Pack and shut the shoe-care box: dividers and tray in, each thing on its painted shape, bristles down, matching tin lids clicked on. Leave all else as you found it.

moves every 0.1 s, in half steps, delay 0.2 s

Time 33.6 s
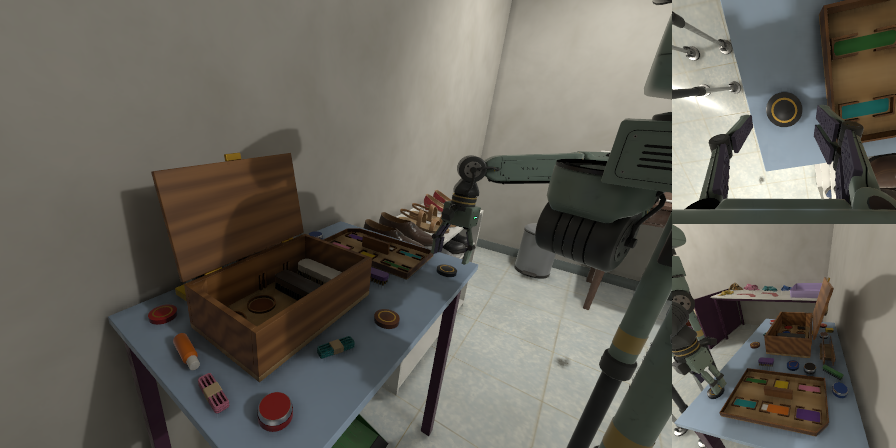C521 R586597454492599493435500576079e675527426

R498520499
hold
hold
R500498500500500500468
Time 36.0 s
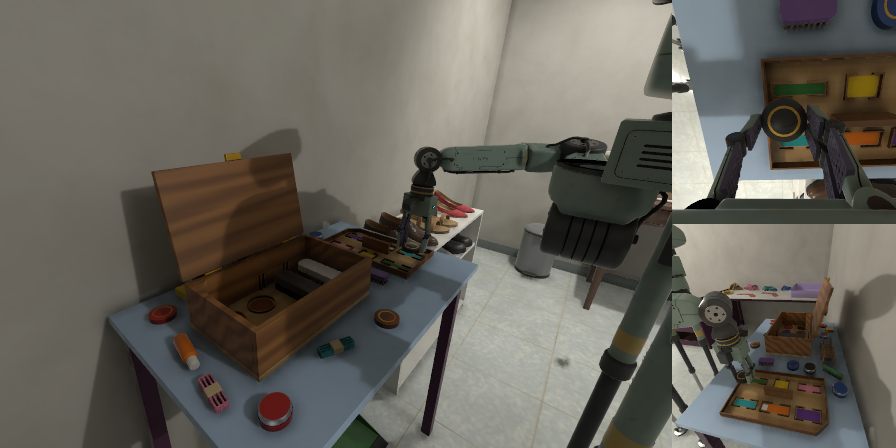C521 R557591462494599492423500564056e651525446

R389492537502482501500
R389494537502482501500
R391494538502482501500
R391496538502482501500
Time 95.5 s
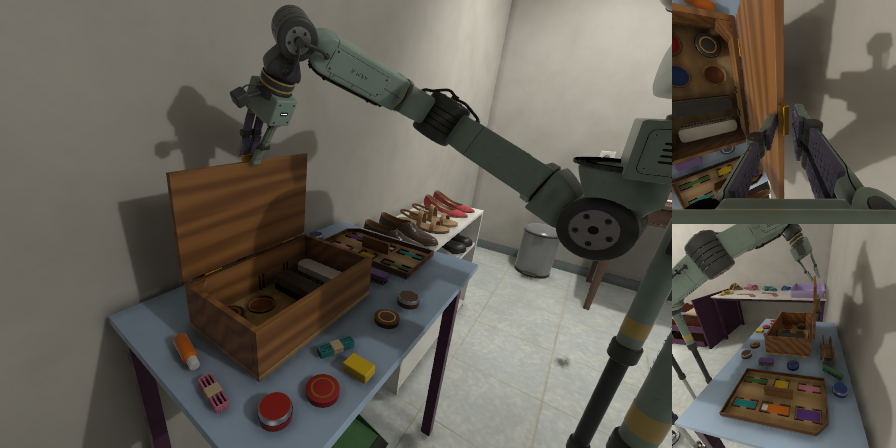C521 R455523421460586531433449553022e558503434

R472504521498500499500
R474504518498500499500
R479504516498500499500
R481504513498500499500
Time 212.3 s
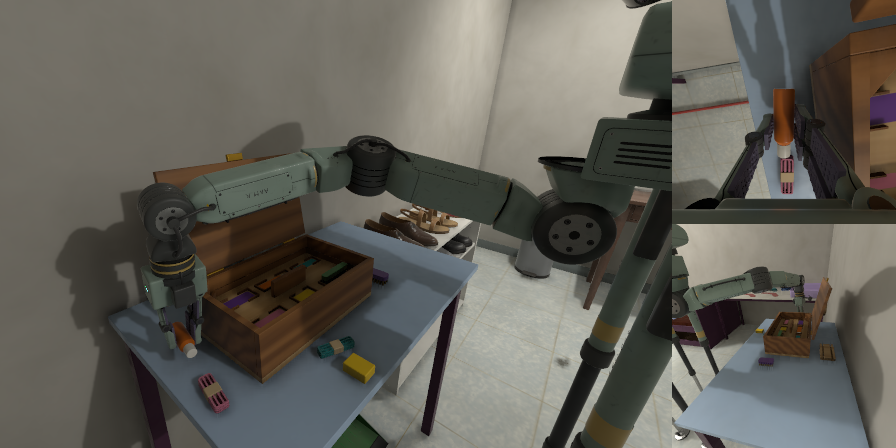C521 R433594364491599510573500568025e516525404

R515408531498438496500
R526440546497434497500
R537470561498430499500
R541488569500430500500
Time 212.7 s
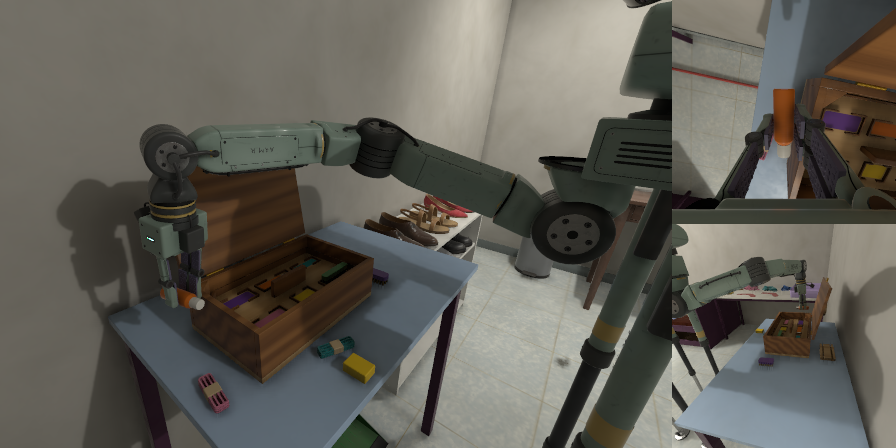C521 R436573370490599504534500594025e522515411

R534496558500442500500
R523498541498460499500
R510500519498480499500
R503500505
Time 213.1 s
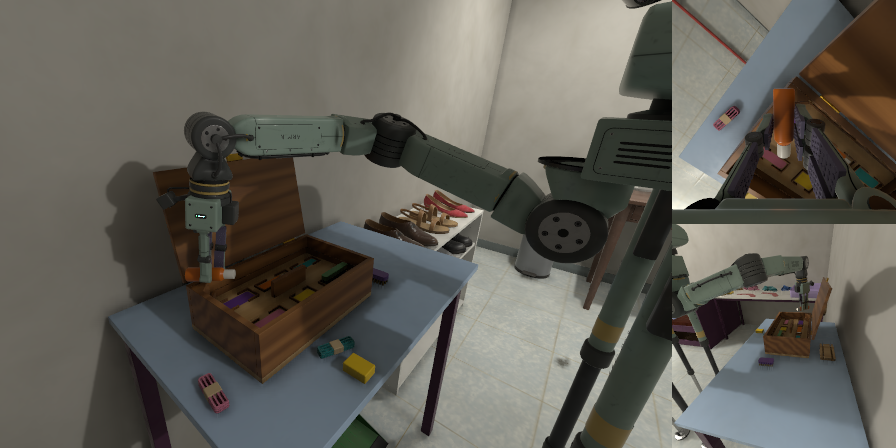C521 R443572382489599499491500600025e530515425

hold
R500500500500500500500
hold
B499499500
B494494500
B486485500
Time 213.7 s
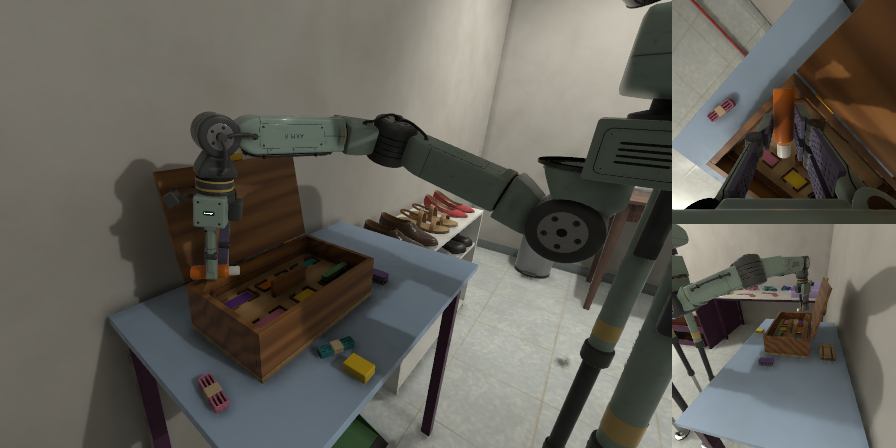C521 R444572383489599498488501599025e530515426

B479477500
B476474499
B479477499
B486485500
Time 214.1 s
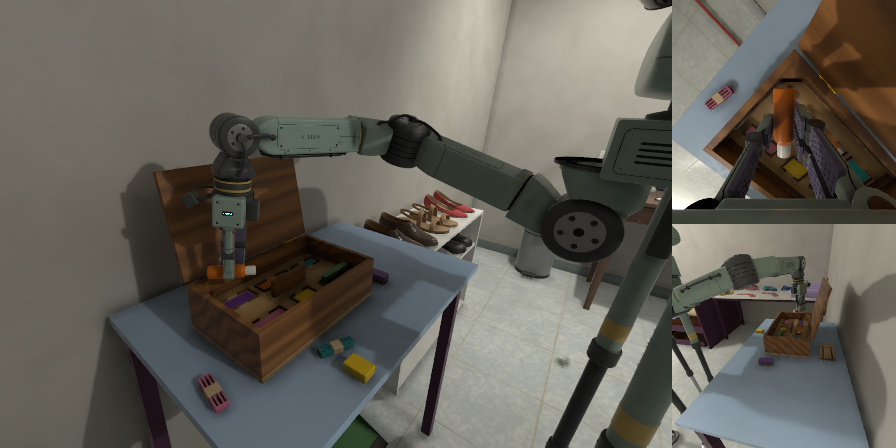C521 R453571385489599498488501599025e538515427

hold
hold
hold
hold
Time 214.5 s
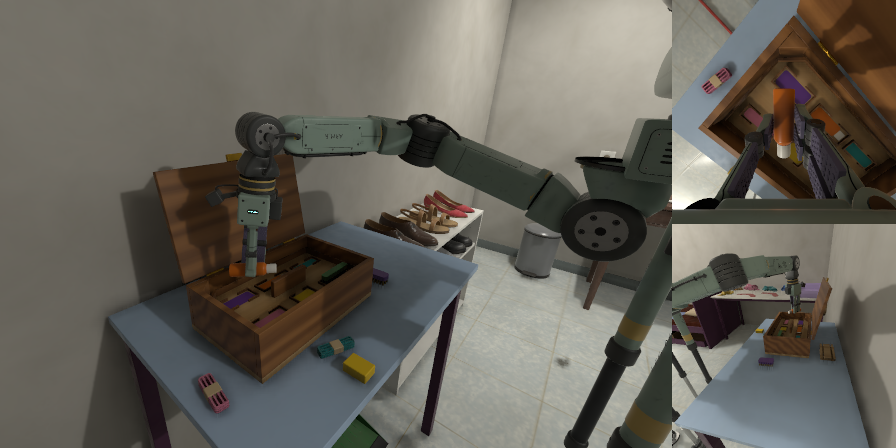C521 R460572386489599498488501599025e547515428

hold
hold
R503502518500484500500
R509504539500464500500
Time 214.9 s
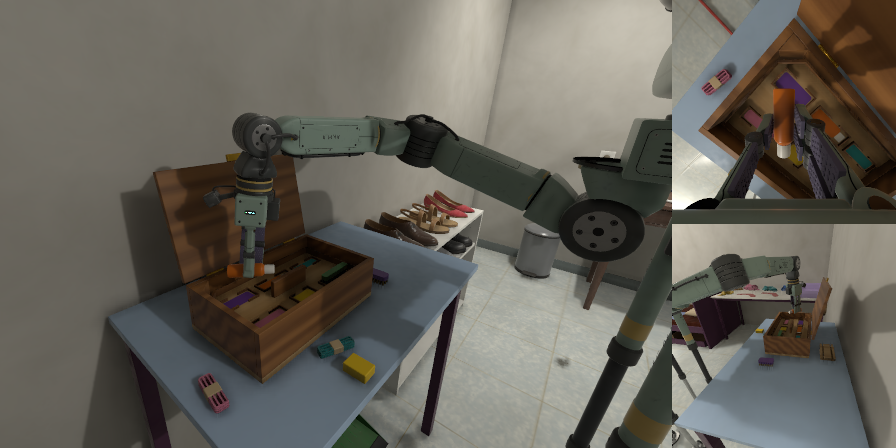C521 R460572386489599498488501599025e547515428

R515510563499444502500
R517516578500430503500
R520524578500428503500
R522532569499434502500
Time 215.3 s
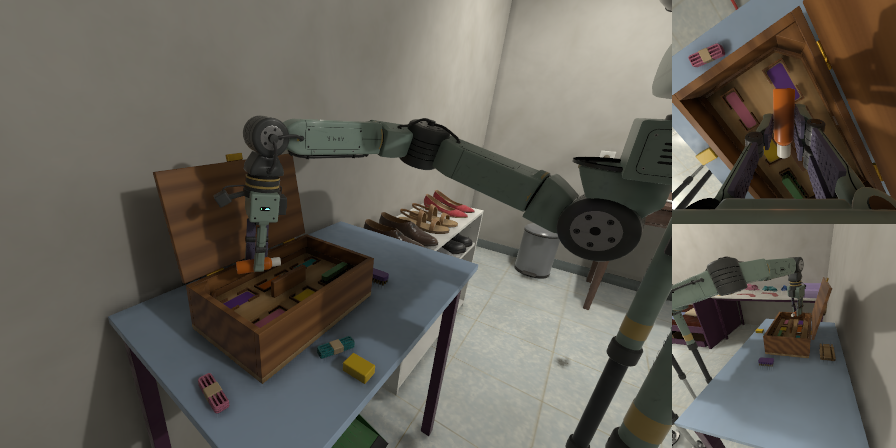C521 R462573396490599495458501591025e550517434

R521534549499450502500
R517530533499468502500
R510518513500484500500
hold
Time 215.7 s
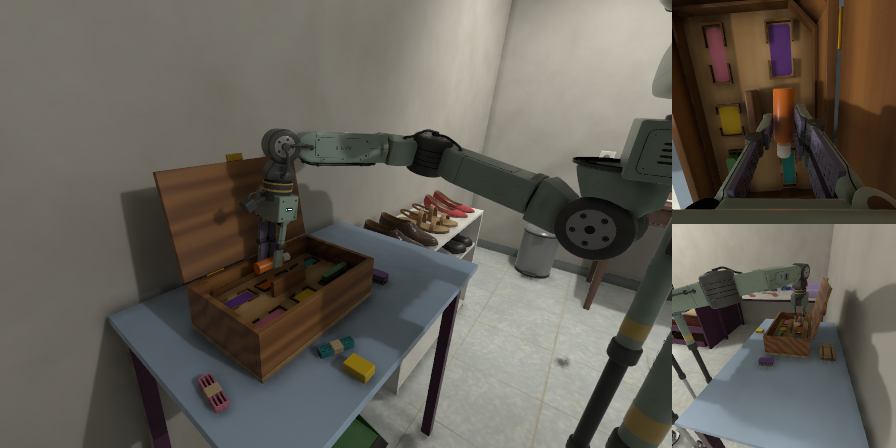C521 R467580409491599489423500564025e557524443

hold
hold
R497518500499500502500
R496534499
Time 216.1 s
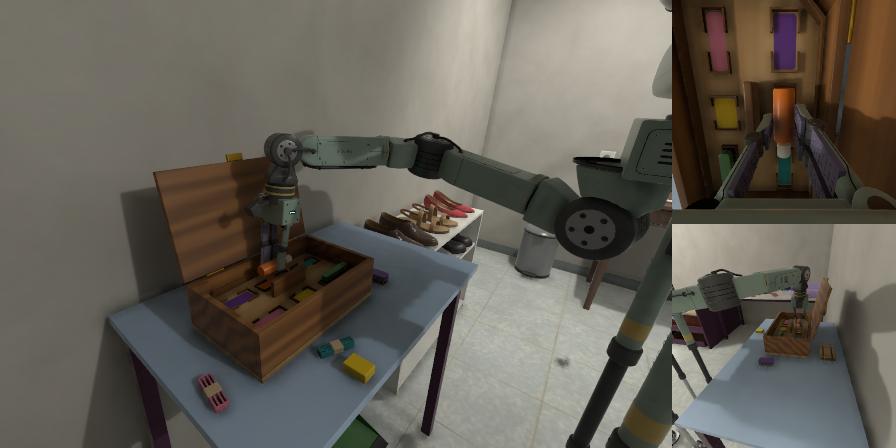C521 R468581410492599489421500561025e558525445

R496538499
R498528499
R500516500
hold
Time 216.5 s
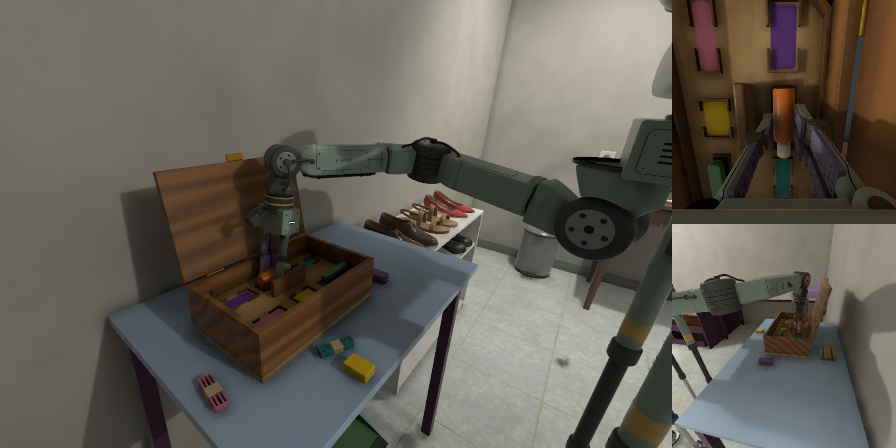C521 R467588410491599489421500561025e558529445

hold
R500502500500500500510
R500502500500500500506
hold
hold
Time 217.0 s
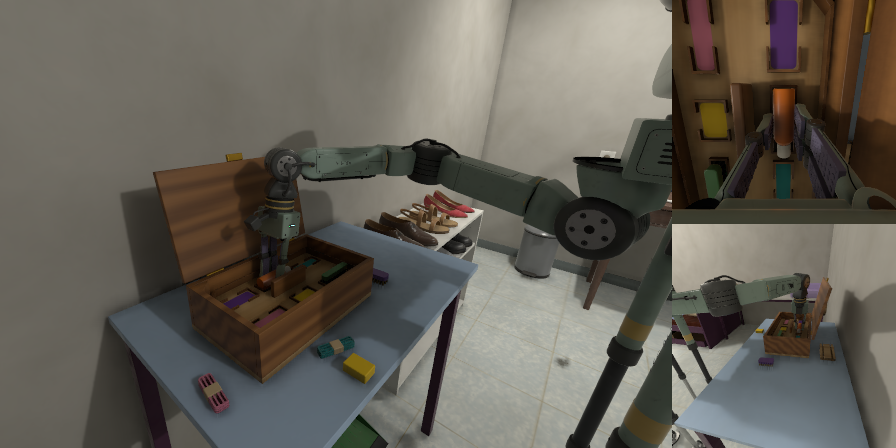C521 R467589410491599489421500561025e558529445

hold
hold
R503468505500500500510
R509436505500498500500
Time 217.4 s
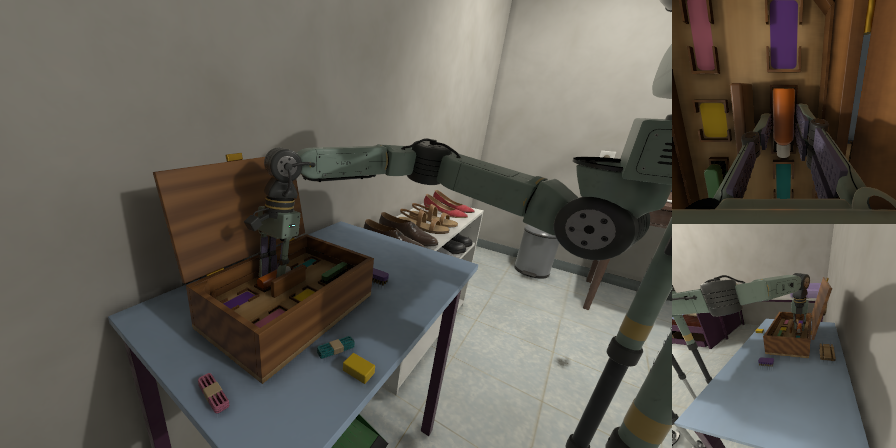C521 R467589410491599489421500561031e558529445

R519434490500486500500
R533454468503470497510
R552472442505450497500
R569478422507434498508
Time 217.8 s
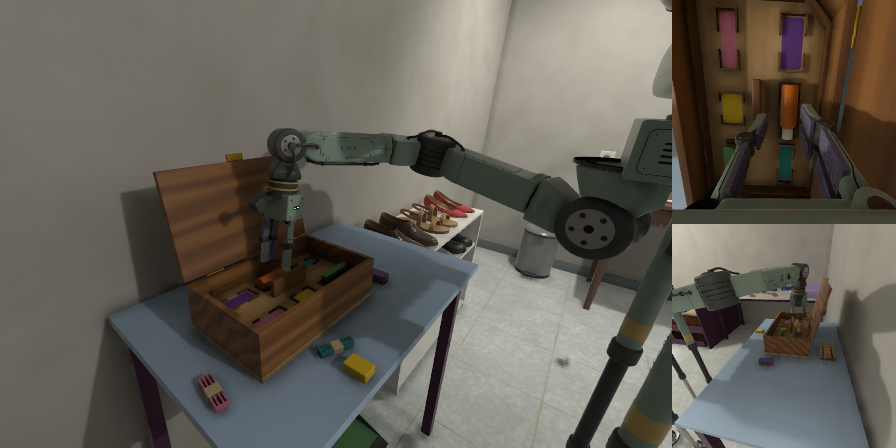C521 R470578408492599488416500555042e560524446

R577486413506426500500
R578494409506422500508
R581500406507422501500
R579506407507422501500
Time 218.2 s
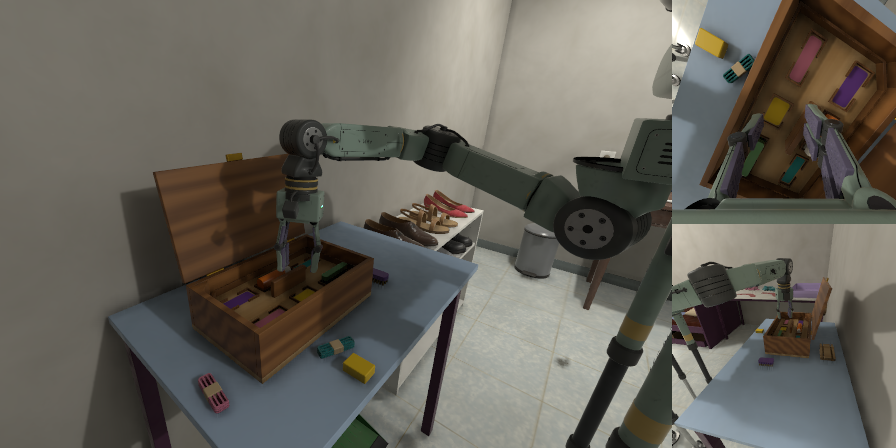C521 R487574389498600492400498500056e562521446

R578520409507422501500
R573536415506426500500
R563546423504434501500
R552550436503446500500
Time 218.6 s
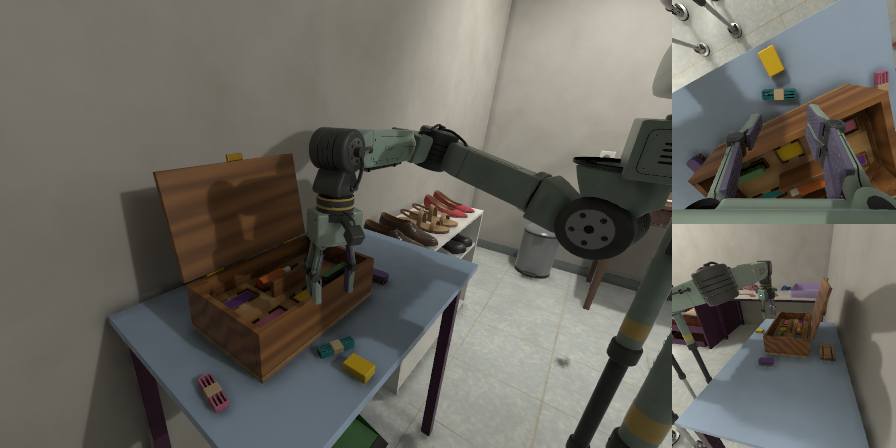C521 R502577372499600497413498451056e560521445

R538544456501462498500
R523534473501474498500
R512518486500486500500
hold
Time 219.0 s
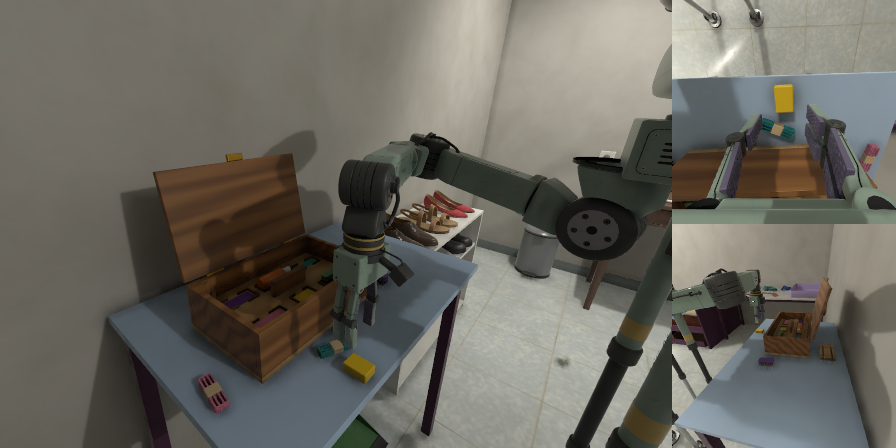C521 R512586360500600499436500423056e554525441

R500500500
hold
hold
hold
hold
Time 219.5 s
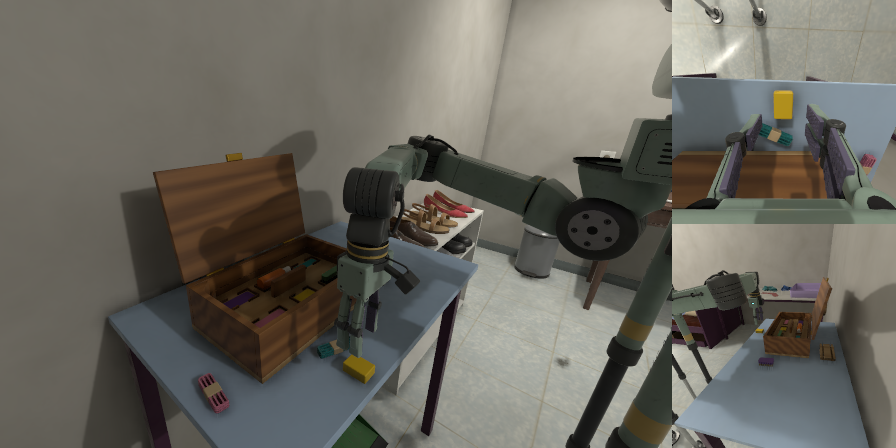C521 R513588359500600499439499421056e553526440

R497500500
hold
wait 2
R502522501
R502544501
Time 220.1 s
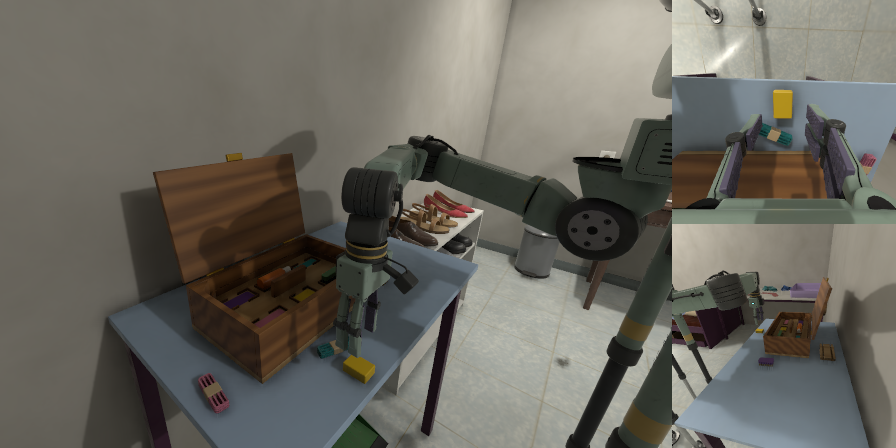C521 R513588359500600499439499421056e553526440

R502558501
R503560500
R501550498502500501500
R500536500
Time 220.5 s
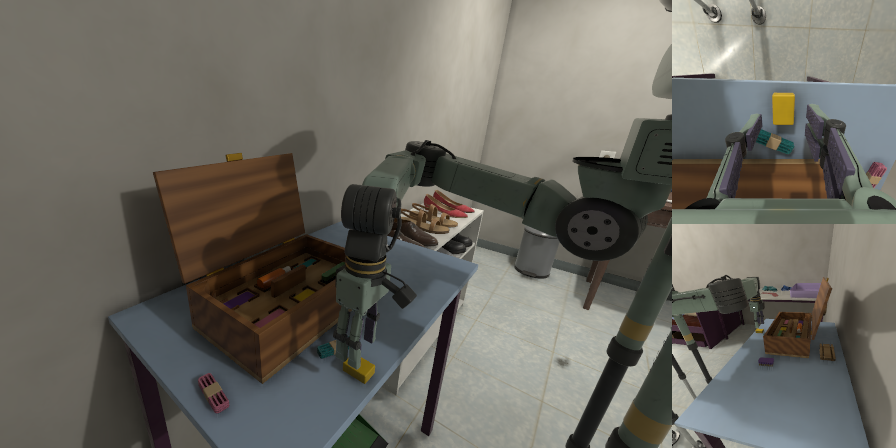C521 R513596359500600499439500421056e553530440

R500520500
hold
hold
R500500500500500500468
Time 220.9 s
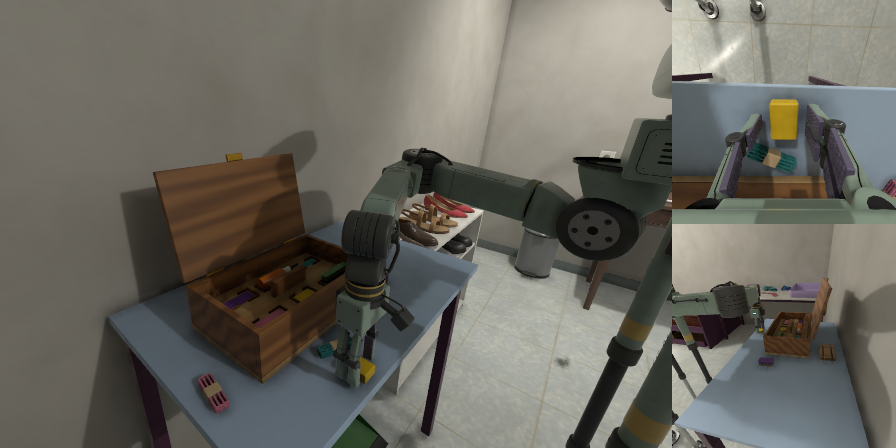C521 R513604359500600500439500421056e552534440

hold
hold
hold
hold
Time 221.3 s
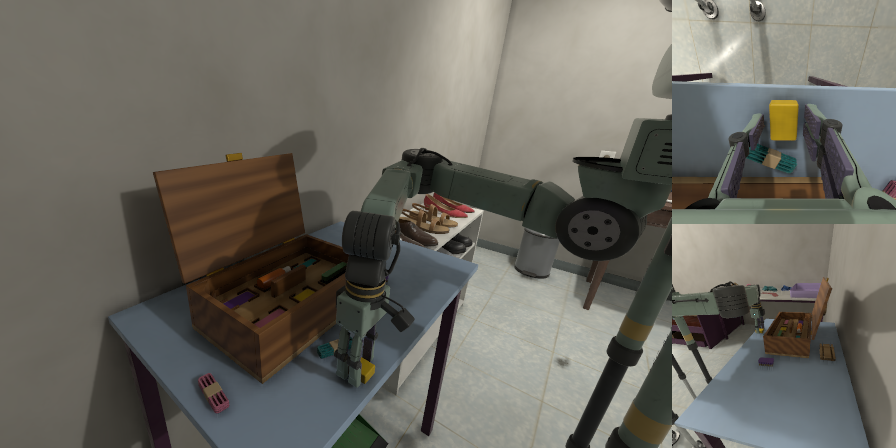C521 R513604359500600500439500421043e552534440

hold
hold
hold
hold
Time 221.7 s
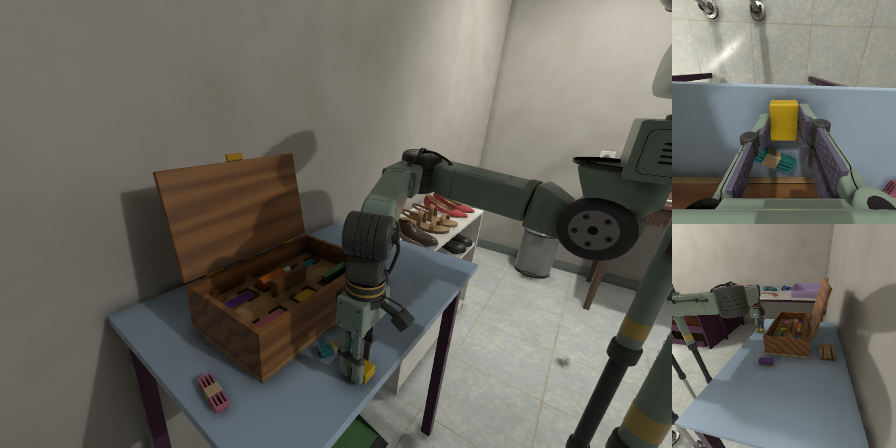C521 R513604359500600500439500421033e552534440

hold
R500480500
R499460502500502500500
R495450509500514500500
R487446521501528498500
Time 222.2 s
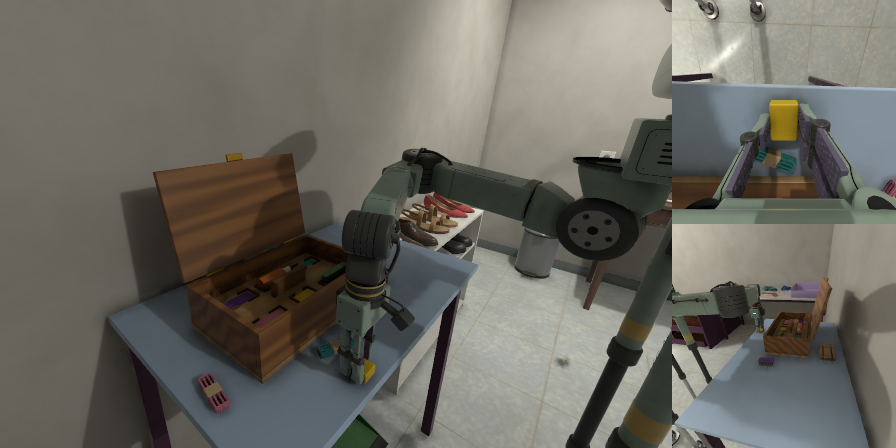C521 R513603359500600500439500421033e552533440

R480434533501548498500
R474420543500566500500
R467416551500574500500
R463424555500576500500
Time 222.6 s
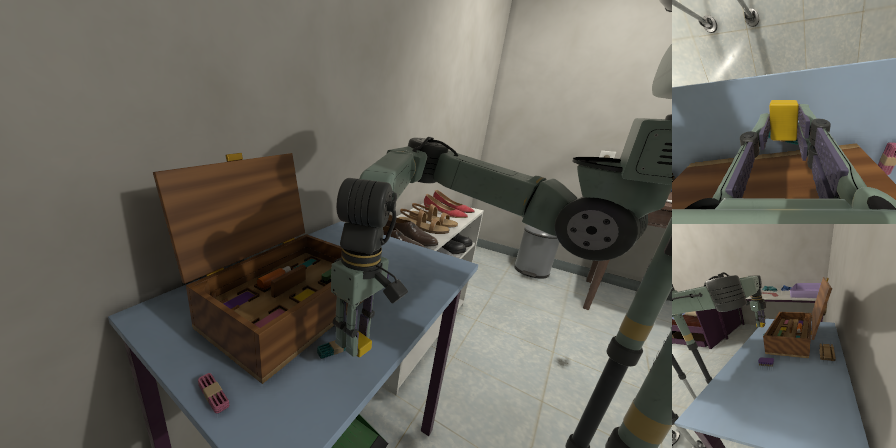C521 R511590363500600500423500436033e555526442

R456446560500576500500
R448464566500576500500
R440486573500574500500
R434500578500576500500
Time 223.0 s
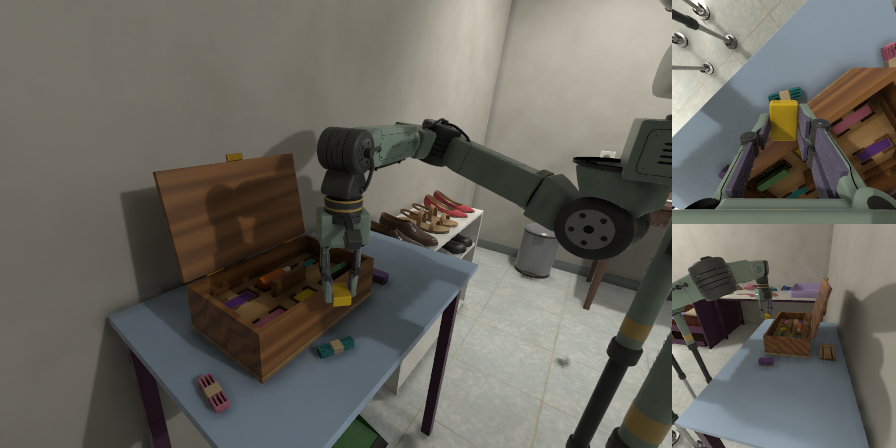C521 R501573377500600500400500495033e562515444

R444520568502568501500
R460538550502556501500
R477542533502540501500
R491536516502524501500
